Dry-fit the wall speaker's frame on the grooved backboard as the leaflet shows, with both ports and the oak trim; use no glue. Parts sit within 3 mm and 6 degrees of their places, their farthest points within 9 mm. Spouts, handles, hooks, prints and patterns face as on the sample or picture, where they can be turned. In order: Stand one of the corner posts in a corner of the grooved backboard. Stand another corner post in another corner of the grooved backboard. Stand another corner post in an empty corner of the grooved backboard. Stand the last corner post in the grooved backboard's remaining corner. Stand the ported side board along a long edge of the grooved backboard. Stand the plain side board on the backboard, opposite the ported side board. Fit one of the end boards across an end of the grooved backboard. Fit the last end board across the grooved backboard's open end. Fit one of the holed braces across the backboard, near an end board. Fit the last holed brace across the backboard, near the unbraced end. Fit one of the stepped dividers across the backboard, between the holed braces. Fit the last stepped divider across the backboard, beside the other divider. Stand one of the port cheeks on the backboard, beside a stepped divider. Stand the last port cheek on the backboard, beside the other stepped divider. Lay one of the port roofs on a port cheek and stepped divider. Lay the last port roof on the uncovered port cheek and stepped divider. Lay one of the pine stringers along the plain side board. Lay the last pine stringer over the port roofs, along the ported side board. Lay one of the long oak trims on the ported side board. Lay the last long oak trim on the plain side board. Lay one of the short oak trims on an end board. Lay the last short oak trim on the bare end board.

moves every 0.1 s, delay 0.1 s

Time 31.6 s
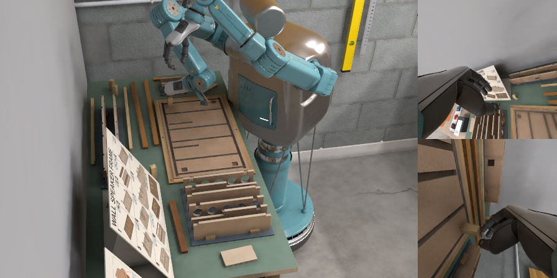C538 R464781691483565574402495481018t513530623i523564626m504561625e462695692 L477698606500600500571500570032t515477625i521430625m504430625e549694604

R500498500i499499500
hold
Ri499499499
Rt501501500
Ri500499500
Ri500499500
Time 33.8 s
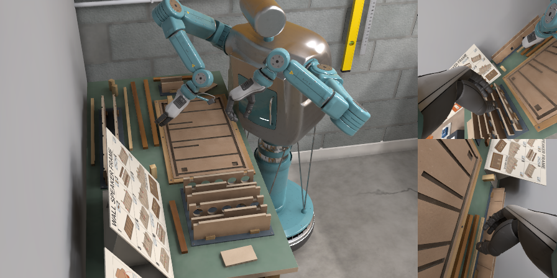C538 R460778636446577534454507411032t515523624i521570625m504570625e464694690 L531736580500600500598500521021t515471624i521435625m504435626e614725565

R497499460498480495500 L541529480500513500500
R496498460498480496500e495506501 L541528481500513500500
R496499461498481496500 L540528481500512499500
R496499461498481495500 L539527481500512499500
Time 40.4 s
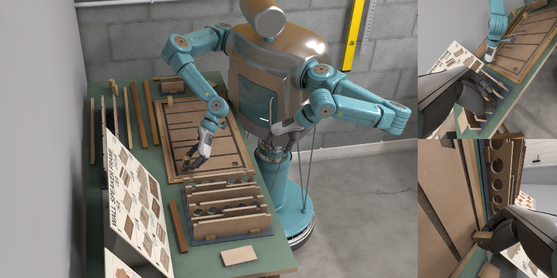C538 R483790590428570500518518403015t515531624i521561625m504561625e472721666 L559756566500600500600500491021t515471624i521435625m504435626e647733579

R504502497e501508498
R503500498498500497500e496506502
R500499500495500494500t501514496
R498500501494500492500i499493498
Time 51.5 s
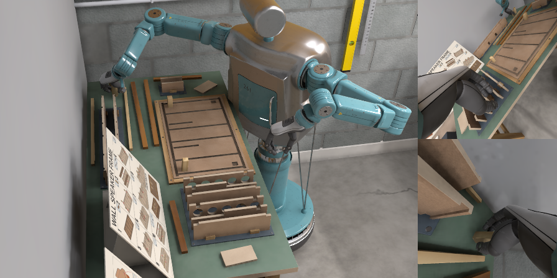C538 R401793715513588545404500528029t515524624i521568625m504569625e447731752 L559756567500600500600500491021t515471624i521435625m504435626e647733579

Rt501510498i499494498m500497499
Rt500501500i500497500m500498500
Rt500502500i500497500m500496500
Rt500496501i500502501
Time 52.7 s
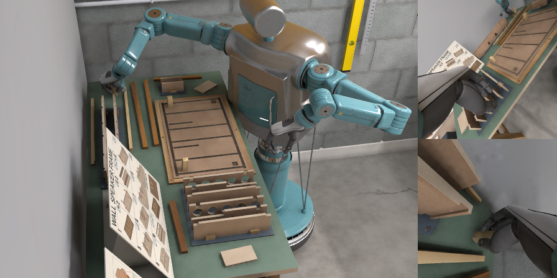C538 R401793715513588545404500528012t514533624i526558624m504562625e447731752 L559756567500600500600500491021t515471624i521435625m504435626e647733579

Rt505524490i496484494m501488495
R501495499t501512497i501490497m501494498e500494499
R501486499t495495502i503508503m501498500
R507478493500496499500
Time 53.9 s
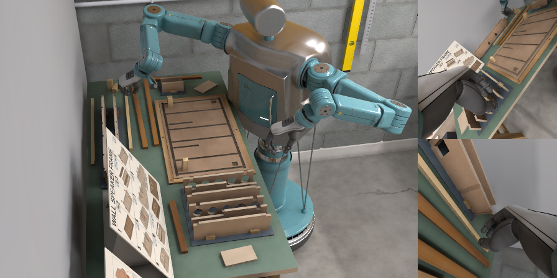C538 R427782691498588547401506486013t515533624i522560625m504561626e445724742 L559756567500600500600500491021t515471624i521435625m504435626e647732579

R541500462500481496500e495493468
R541500462499481496500e497490466
R541499463499481497500
R542499462499481497500
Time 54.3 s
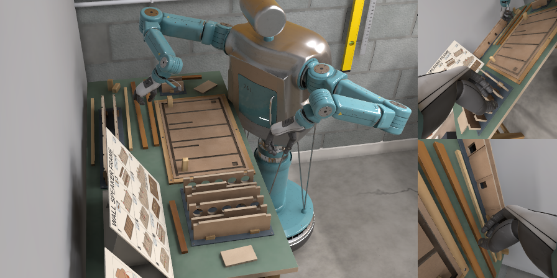C538 R444783675489589545409510460013t515532624i521561625m504561626e443720727 L559756567500600500600500491021t515471624i521435625m504435626e647733579

R542500463500481496500
R541500463500482496500e505494459
R541500463499481496500e509494458
R541500462499481497500e510495459
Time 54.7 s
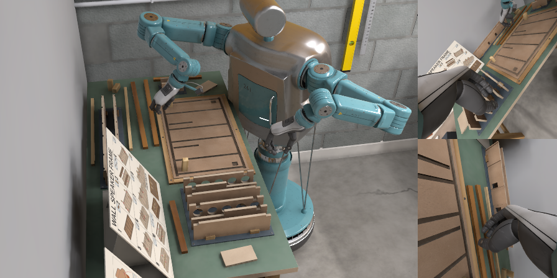C538 R461782659482589541424513437013t515532624i521561625m504561626e445718710 L559756567500600500600500491021t515471624i521435625m504435626e647733579

R541500463499481497500e512498460
R541499463499481497500e514500461
R541500463499481496500e515500464
R540500463499481496500e517500466
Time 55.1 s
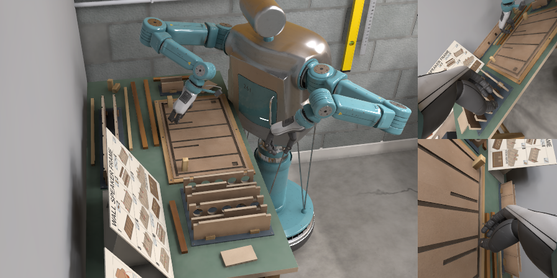C538 R478782644475591534445515418013t515532624i521561625m504561626e451718693 L559756567500600500600500491021t515471624i521435625m504435626e647733579

R540500463499481497500e518502467
R541500464499481497500e519504468
R540500463500481497500e520503470 L500501500
R540500463499481497500e521503472
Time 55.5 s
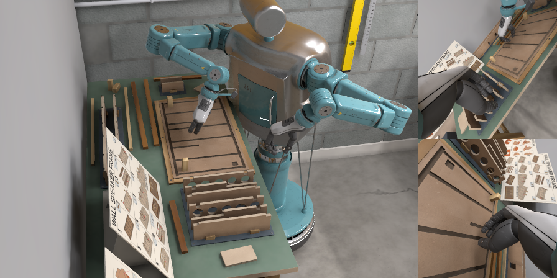C538 R494782628471592526469517406013t515532624i521561625m504561626e459718680 L559756567500600500600500491021t515471624i521435625m504435626e647733579

R540500464499481497500e523504473
R540500464499481496500e523505475
R539499463499481496500
R539500464499481497500e523515477
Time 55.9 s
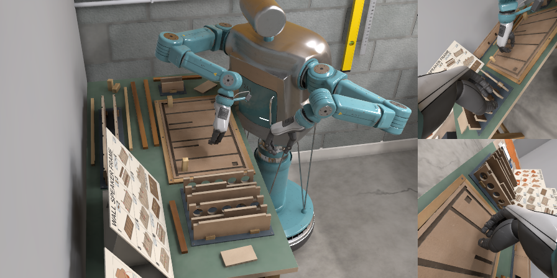C538 R509782614469593519493518402013t515532624i521561625m504561626e466720671 L559756567500600500600500491021t515471624i521435625m504435626e647733579

R538501465499481497500e523522478
R530506472499485497500e517523484
R517513483499491498500e510525490
R506514493e503522496
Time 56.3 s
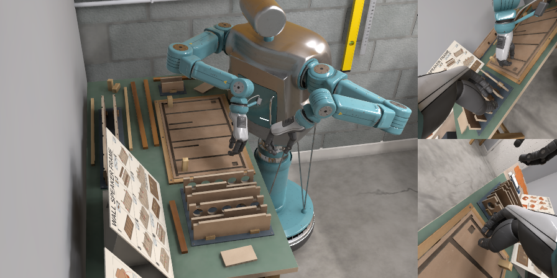C538 R525784599469595510520517404013t515532624i521561625m504561626e476729661 L559756567500600500600500491021t515471624i521435625m504435626e647733579

R501508498
hold
hold
hold
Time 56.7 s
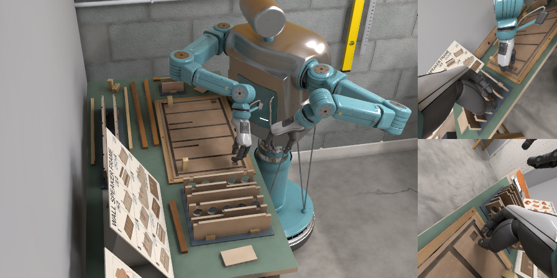C538 R526787598469595509522516404013t515532624i521561625m504561626e477732661 L559756567500600500600500491021t515471624i521435625m504435626e647733579

hold
R499499500502496495500
R499499500504493490500
R497499499505491488500
R498499499506491488500
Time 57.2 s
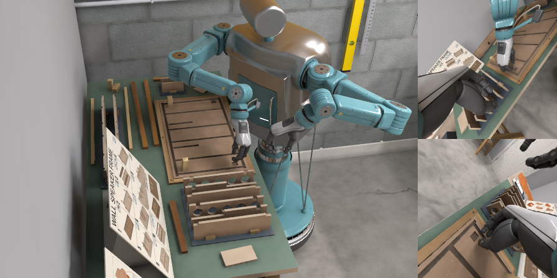C538 R526787598477597511530517406013t515532624i521561625m504561626e473735663 L559756567500600500600500491021t515471624i521435625m504435626e647733579

R498499499506491488500
R499499499506491487500
R498499499505491488500
R498499499505491488500
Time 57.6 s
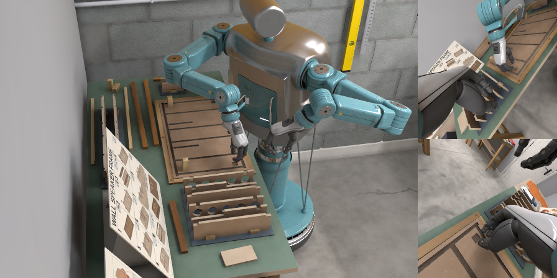C538 R526786598493598517545518413013t515532624i521561625m504561626e471740665 L559756567500600500600500491021t515471624i521435625m504435626e647733579

R498500499506491488500
R498500499506491488500e501506500
R499500499505491488500e502501499
R499500498505491488500e504499498
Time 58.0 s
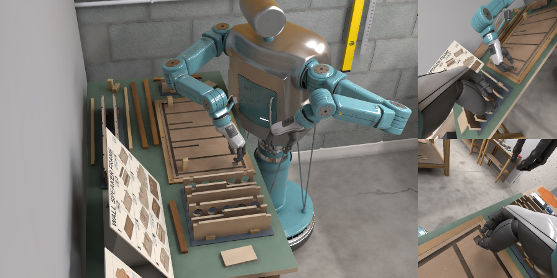C538 R526786598507597525559516421013t515532624i521561625m504561626e471743666 L559756567500600500600500491021t515471624i521435625m504435626e647733579

R499503499504494492500
R499506499502498497500e502499498
R499507500
R499506499501501500500
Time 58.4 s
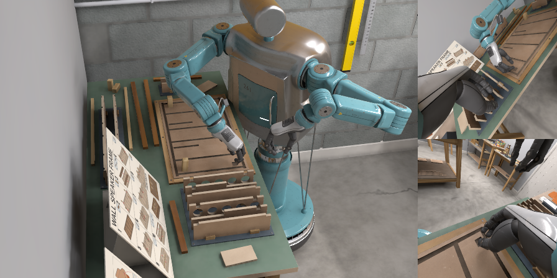C538 R526787598514594530566513426013t515532624i521561625m504561626e472743665 L559756567500600500600500491021t515471624i521435625m504435626e647733579

R498505497
R496502494500500500500
R498500497497500502500
R501500501494500504500
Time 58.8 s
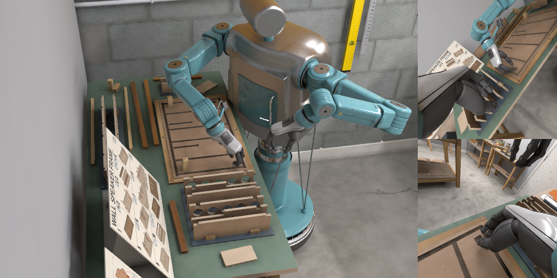C538 R524789596514594530565514425013t515532624i521561625m504561626e473743664 L559756567500600500600500491021t515471624i521435625m504435626e647733579

R502501504492500506500
R502501504492500506500
R503501503492500506500
R503501503492500505500
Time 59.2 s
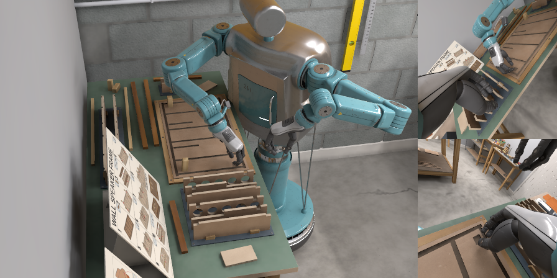C538 R525789597507598520564511424013t515532624i521561625m504561626e469742667 L559756567500600500600500491021t515471624i521435625m504435626e647733579

R502501504492500505500
R502501504492500506500
R503501504490500507500
R504502505490500507500
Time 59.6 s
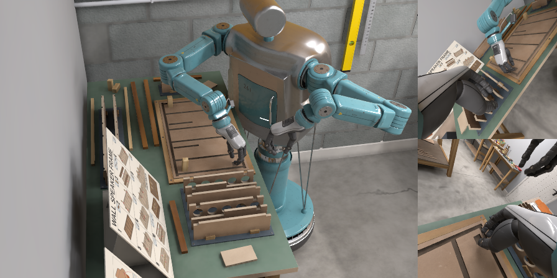C538 R526790598498600508563507423013t515532624i521561625m504561626e466740669 L559756567500600500600500491021t515471624i521435625m504435626e647733579

R502501504497500502500
R501500501505499496500
R500500499
R500500499502500498500
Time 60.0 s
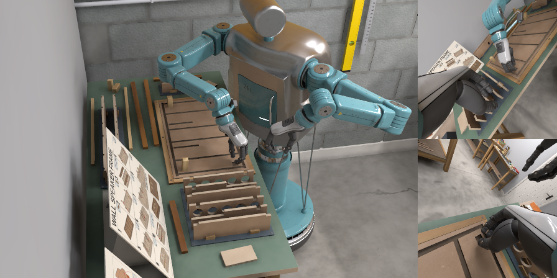C538 R526790599497600506564506423013t515532624i521561625m504561626e466740670 L559756567500600500600500491021t515471624i521435625m504435626e647733579

hold
hold
hold
hold
R499503500t501502500i500499500m501499500
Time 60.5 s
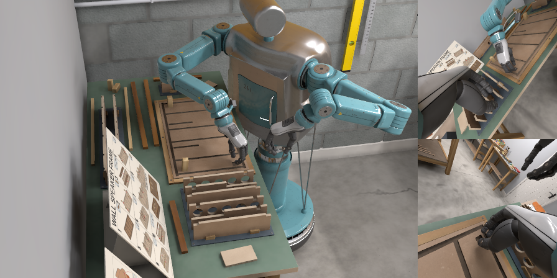C538 R526790599498600506564506423013t515532624i521561625m504561626e466740670 L559756567500600500600500491021t515471624i521435625m504435626e647733579

R499505500t501504499m501498499
R499505500t500501500m500499500
R499503500
R499502500
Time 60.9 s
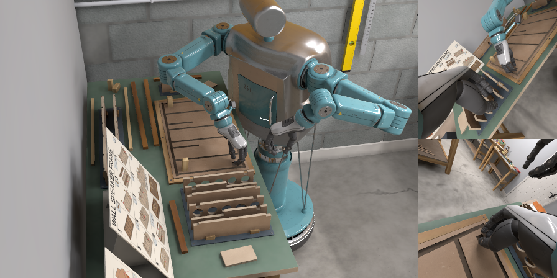C538 R526792599498600506564506423011t515534624i521560625m504560625e466742670 L559756567500600500600500491021t515471624i521435625m504435626e647733579

R500501500
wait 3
R500500500
Rt500497500i500503500m500503500
Rt500491500i500509500m500509500
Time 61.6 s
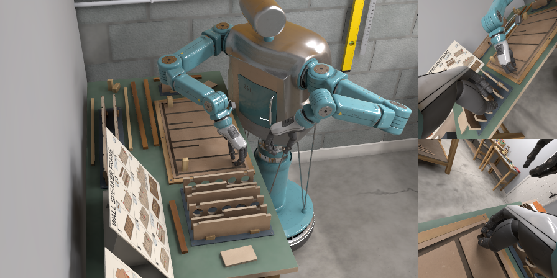C538 R526792599498600506564506423012t515533624i521560625m504561626e466742670 L559756567500600500600500491021t515471624i521435625m504435626e647733579

hold
hold
hold
hold
R500499500
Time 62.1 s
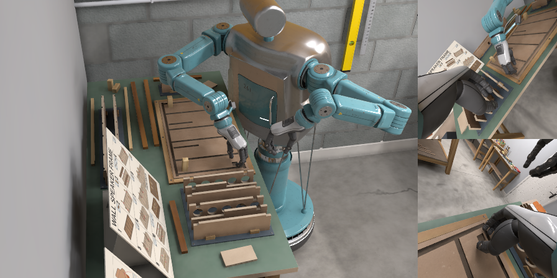C538 R526792599498600506564506423029t515525624i521569625m504569626e466742670 L559756567500600500600500491021t515471624i521435625m504435626e647733579

R500492500
R500484500
R500480500
R500481501
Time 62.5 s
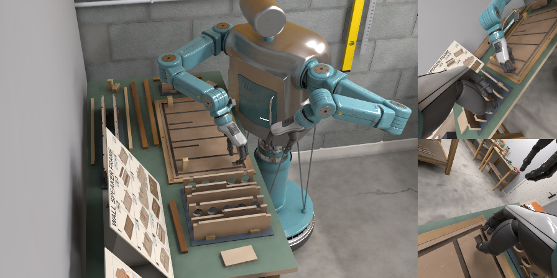C538 R526787599498600506564506423029t515525624i521569625m504569626e466739670 L559756567500600500600500491021t515471624i521435625m504435626e647733579

R500488500
R500496500
hold
R500500500
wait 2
R500492500
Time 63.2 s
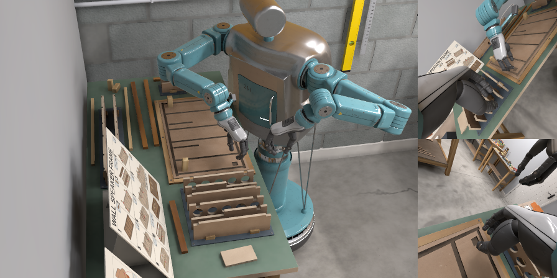C538 R526784599498600506564506423029t515525624i521569625m504569626e466738670 L559756567500600500600500491021t515471624i521435625m504435626e647733579

R500484500501501500500t500498500i500502500m500501500
R500483499503505498500
R499487497506509496500m500501500
R499492496509512494500
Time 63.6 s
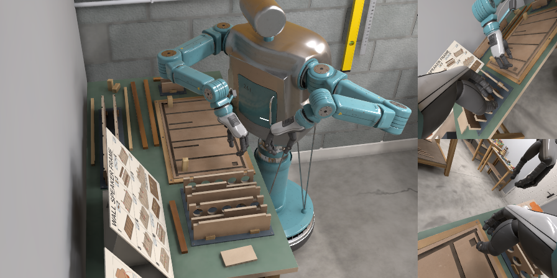C538 R526778599500600509560507420031t515524624i521570625m504570626e466735669 L559756567500600500600500491021t515471624i521435625m504435626e647733579

R499495496509513493500
R499496497509514493500
R498497497509514493500
R498497496509514494500
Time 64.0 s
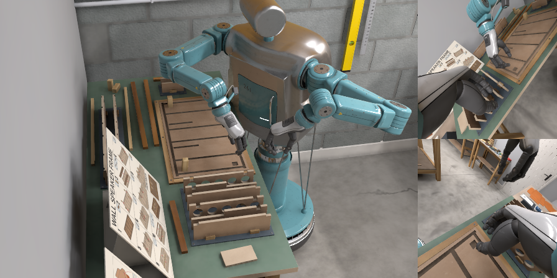C538 R526776598513597521545513412032t515523624i521571625m504570626e468734668 L559756567500600500600500491021t515471624i521435625m504435626e647733579

R499498497510514494500
R499497497509513493500e502496498
R498497497509513493500
R498498497509513494500
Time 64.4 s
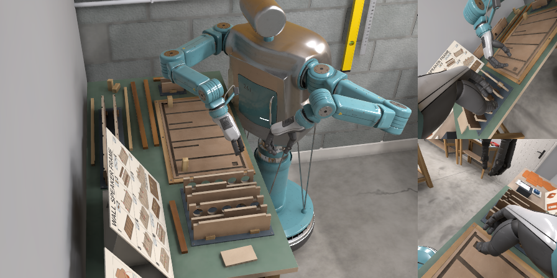C538 R526775597527592530529522407032t515523624i521571625m504570626e469733667 L559756567500600500600500491021t515471624i521435625m504435626e647733579

R499500498508512494500
R499507498506508496500
R499513499503504498500
R500511500
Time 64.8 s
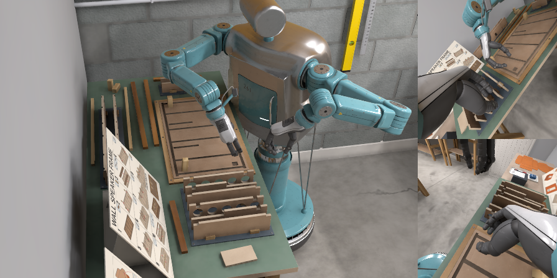C538 R526776596538586534517530406032t515523624i521571625m504570626e469735666 L559756567500600500600500491021t515471624i521435625m504435626e647733579

R500505500500501500500
hold
hold
hold
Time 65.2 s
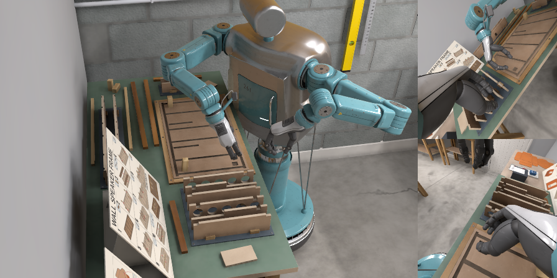C538 R526778596538586534516530406032t515523624i521571625m504570626e469736667 L559756567500600500600500491021t515471624i521435625m504435626e647733579

R492499499498500500500
R482498498496500500500
R469497497494500500500
R460497496492499500500
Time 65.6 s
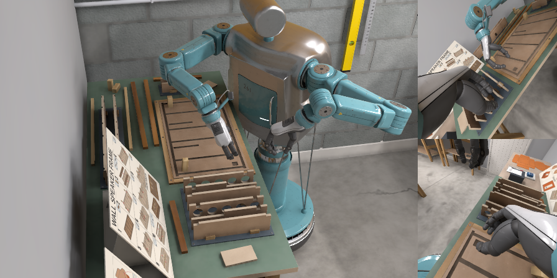C538 R519777595538587530516525405032t515523624i521571625m504570626e466737669 L559756567500600500600500491021t515471624i521435625m504435626e647733579

R453497495490499499500
R450496495490500499500
R449496495490500500500e484503520
R450497495490499500500
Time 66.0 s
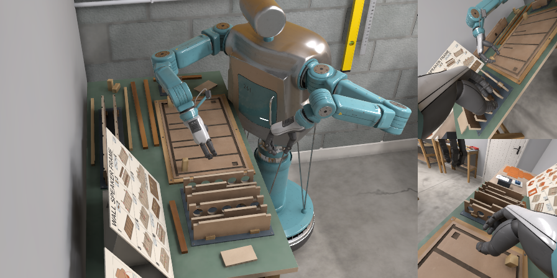C538 R499776593539590517517512402032t515523624i521571625m504570626e459739677 L559756567500600500600500491021t515471624i521435625m504435626e647733579

R451498495490499500500
R456500496491500499500
R471506497494500500500
R486513499497500500500
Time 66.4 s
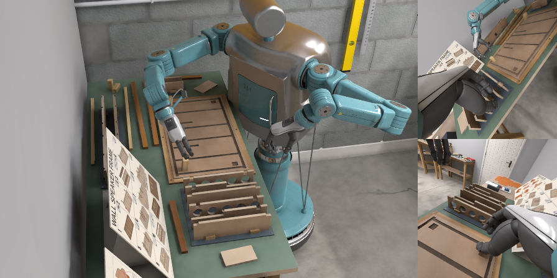C538 R482776591539592507518499402032t515523624i521571625m504570626e456743682 L559756567500600500600500491021t515471624i521435625m504435626e647733579

R496510499
hold
hold
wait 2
R501500500500498501500
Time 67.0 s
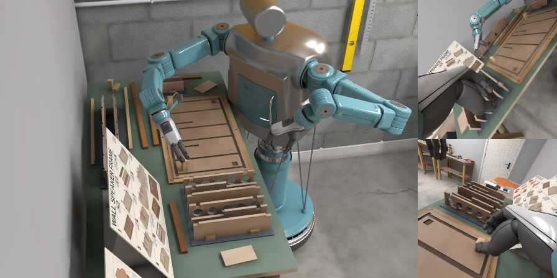C538 R481779590539592506518498402032t515523624i521571625m504570626e456744682 L559756567500600500600500491021t515471624i521435625m504435626e647733579

R501500500500496501500
R501500500500495501500
R501500500500495501500
R500500500
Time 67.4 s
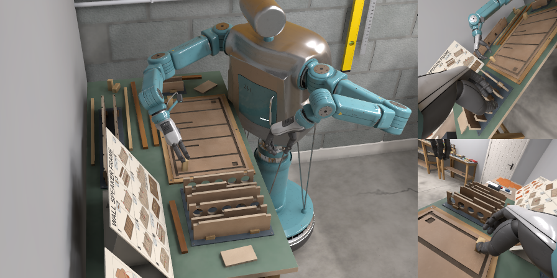C538 R481779590538592507522499403032t515523624i521571625m504570626e457744681 L559756567500600500600500491021t515471624i521435625m504435626e647733579

hold
hold
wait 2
R500507500
R500514500500501500500
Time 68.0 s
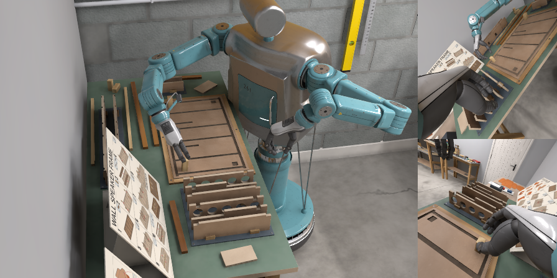C538 R481779590537592508525499403032t515523624i521571625m504570626e457745680 L559756567500600500600500491021t515471624i521435625m504435626e647733579

R500520500
R500522500
R500521500
R500517500
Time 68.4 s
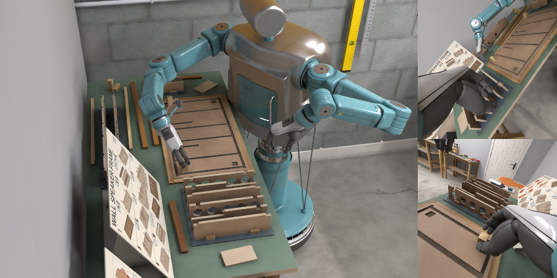C538 R481787590537592508524499403032t515523624i521571625m504570626e458749681 L559756567500600500600500491021t515471624i521435625m504435626e647733579

R500510500
R500504500
hold
Rt500503500i500498500m500497500
